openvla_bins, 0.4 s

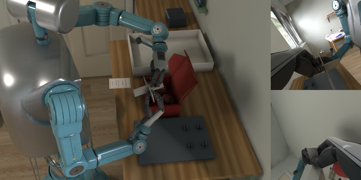R 64 13 1331, -20 -98 1, 98 -20 -3, 0, tips 15 39 124, 20 53 125, 5 52 125. L 75 -28 1358, -22 88 42, -28 -47 84, 0, tips 16 -40 124, 22 -52 126, 5 -54 125. Base. Camera 2049, 1 -68 -73

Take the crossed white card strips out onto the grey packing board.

128 128 128 128 128 128 0 128 128 128 128 128 128 128 128 128 128 129 128 128 128 128 0 128 128 128 128 128 128 128 128 128 128 128 128
